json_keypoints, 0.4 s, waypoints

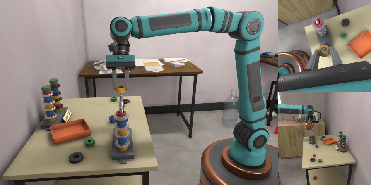R 744 231 224, 0 41 -91, 100 0 0, 33. Camera 669 1002 489, 1 -94 -35, -100 0 -1
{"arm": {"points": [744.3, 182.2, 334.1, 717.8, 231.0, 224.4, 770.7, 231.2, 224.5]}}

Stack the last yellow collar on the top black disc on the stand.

{"arm": {"points": [744.4, 181.7, 275.3, 722.9, 230.7, 165.7, 765.7, 230.8, 165.8]}}
